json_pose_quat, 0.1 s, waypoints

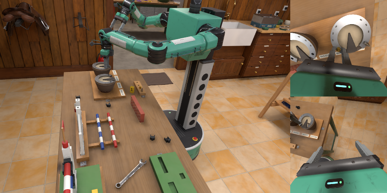R 456 -414 266, 56 12 -82, 20 -98 0, 110. L 642 -82 119, 1 0 -100, -57 -82 -1, 21. Base. Camera 1030 1105 698, -43 -72 -55, -88 46 9
{"right": {"position": [0.456, -0.414, 0.266], "rotation": [0.031, -0.949, -0.098, -0.299], "gripper": 0.110}, "left": {"position": [0.642, -0.082, 0.119], "rotation": [0.002, -0.954, 0.300, -0.003], "gripper": 0.021}, "base": [0.000, 0.000, 0.000]}

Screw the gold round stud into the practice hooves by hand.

{"left": {"position": [0.642, -0.082, 0.120], "rotation": [0.001, -0.985, 0.175, -0.002]}}
